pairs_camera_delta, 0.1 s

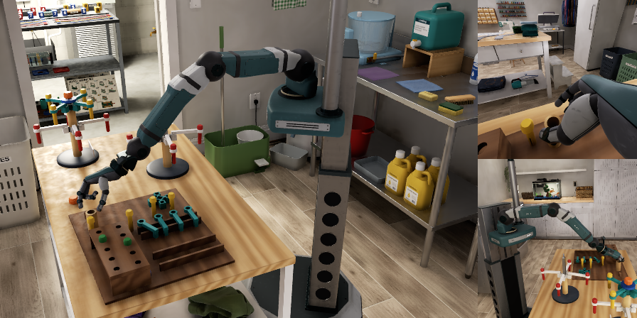R -471 148 1627, -16 96 -23, -97 -11 21, 31, tips 15 15 124, 15 78 125, 7 44 74. Base. Camera 978, 0 -89 -46

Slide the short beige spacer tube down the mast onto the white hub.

position x=+0 y=+7 z=+4 thumb thumb_x=+0 thumb_y=+0 thumb_z=+0 index index_x=+0 index_y=+1 index_z=+0 middle middle_x=+0 middle_y=+0 middle_z=+0 | base forward=+0 left=+0 turn_left=+0.0
